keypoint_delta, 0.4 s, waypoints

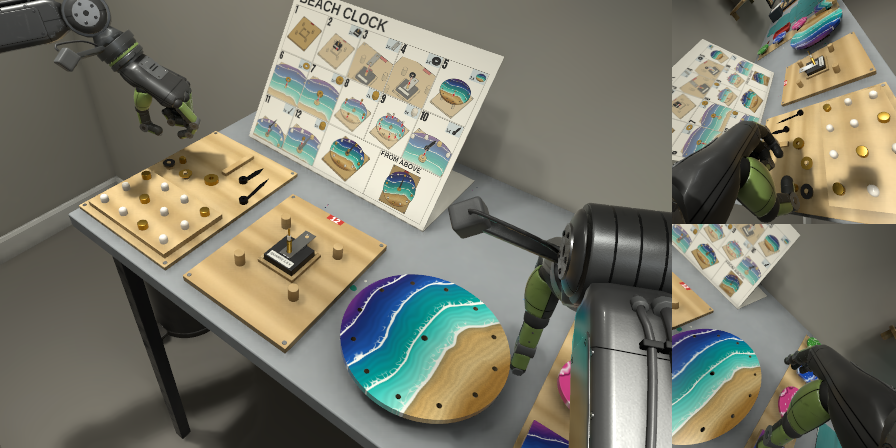R 230 415 314, -1 100 0, 47 1 88, 96, tips 15 -12 123, 21 106 124, 4 106 125, -13 107 122, -28 104 102. L -259 496 740, 2 100 -1, -98 2 18, 15, tips 17 -26 106, 17 -68 108, 7 -44 74, -10 -40 66, -21 -39 59. Base. Camera 571, 4 68 73, 100 -6 0

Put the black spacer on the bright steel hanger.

R499500499504502501502499502t500500500r500500500l500500500 L483534515494499502503500502t500500500i500500500m500500500r500500500l500500500 B500500500
